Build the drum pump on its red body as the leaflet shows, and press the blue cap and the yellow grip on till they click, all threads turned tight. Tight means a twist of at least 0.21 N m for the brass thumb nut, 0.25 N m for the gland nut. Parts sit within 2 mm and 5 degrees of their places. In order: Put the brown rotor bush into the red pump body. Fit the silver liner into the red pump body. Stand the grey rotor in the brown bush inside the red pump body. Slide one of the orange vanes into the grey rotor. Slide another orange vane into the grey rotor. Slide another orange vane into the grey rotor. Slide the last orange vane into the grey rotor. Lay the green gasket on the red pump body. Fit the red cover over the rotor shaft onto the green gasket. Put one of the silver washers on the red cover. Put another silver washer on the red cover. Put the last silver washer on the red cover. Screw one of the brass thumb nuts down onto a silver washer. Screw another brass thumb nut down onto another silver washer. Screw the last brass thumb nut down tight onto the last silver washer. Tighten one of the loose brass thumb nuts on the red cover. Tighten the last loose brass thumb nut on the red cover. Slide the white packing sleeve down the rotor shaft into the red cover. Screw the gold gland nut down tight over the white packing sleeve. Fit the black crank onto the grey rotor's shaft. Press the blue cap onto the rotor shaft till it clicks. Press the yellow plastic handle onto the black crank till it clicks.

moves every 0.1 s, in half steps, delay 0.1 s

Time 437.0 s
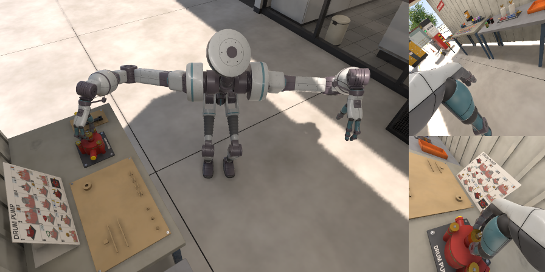C548 R333777503497600496462495408035t521529653i530583655m506584655e371766630 L674742478500600499499501600119t521514652i530370654m506370654e703762586

R500498500 L500500500
hold
hold
hold
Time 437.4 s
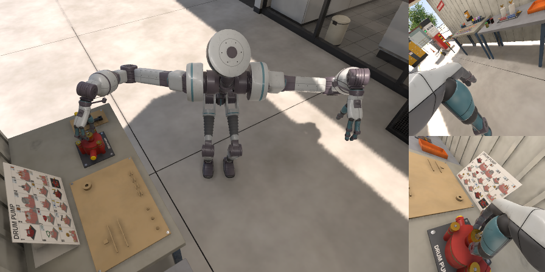C548 R333777502497600496462495408035t522528653i530583655m506584655e371766630 L674742478500600499499501600119t521514652i530370654m506370654e703763586

hold
R500500500
hold
R500502500
R500506500
R500508500
R500508500
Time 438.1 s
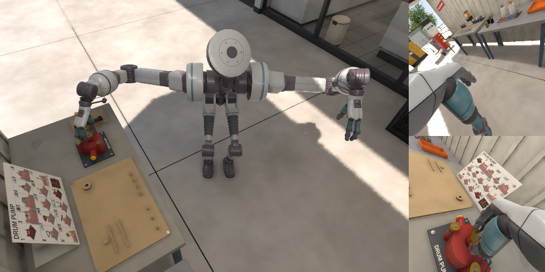C548 R333778502497600496462495408035t522528653i530583655m506584655e371766631 L674742478500600499499501600119t521514652i530370654m506370654e703763586

hold
R500498500
hold
hold
hold
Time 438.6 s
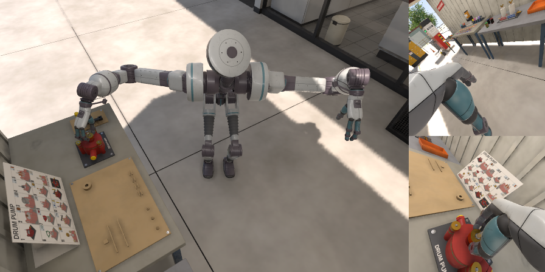C548 R333779502497600496462495408035t522529653i530583655m506584655e371766631 L674742478500600499499501600119t521514652i530370654m506370654e703763586

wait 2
R500500502
Rt501512498i499494499m500496498
Rt501499502i500508503m501506501
Rt500481503i502526504m501520503
Rt499466500i503535500m501535500
Rt500466498i503530497m503534500
Ri502522495
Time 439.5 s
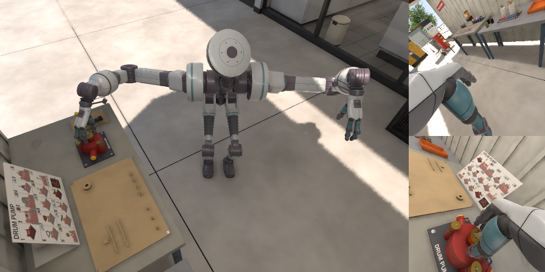C548 R333778503497600496462495408072t522513656i532607659m507603657e371766631 L674742478500600499499501600119t521514652i530370654m506370654e703763586

Rt500487498i501514497m502515499
Rt500492498
Rm500505499
R494500487500502498500
